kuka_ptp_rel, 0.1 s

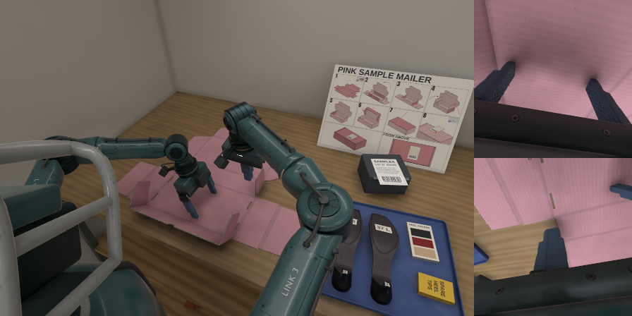R joints 107 11 -95 69 100 -91 58, 545 -26 132, 13 -1 -99, 1 100 -1, 0. L joints 97 37 -101 94 104 -70 -36, 489 107 17, 0 -27 -96, 100 0 0, 100. Torso joints 300. Base. Camera 21 -297 695, 66 38 -64, 45 -89 -6

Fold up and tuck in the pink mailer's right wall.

R: PTP_REL {A1 -0.57, A2 -2.24, A3 -1.09, A4 -5.54, A5 -1.58, A6 2.52, A7 -3.22}
L: GRIP(100.2)
